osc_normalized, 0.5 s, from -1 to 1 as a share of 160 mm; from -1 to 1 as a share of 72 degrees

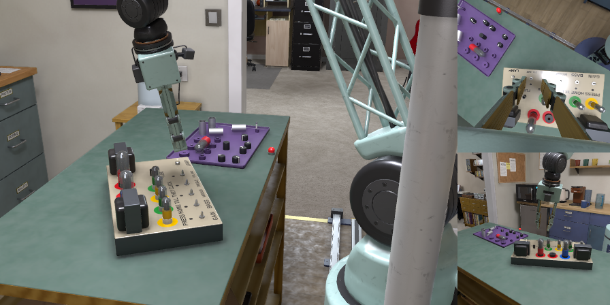R 634 -208 167, -4 -24 -97, -67 73 -16, 45. Base. Camera -98 750 595, 48 -80 -37, -86 -52 -1

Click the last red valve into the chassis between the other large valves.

[0.295, -0.683, -0.026, -0.146, 0.045, 0.242, 0.49, 0.000, 0.000, 0.000]
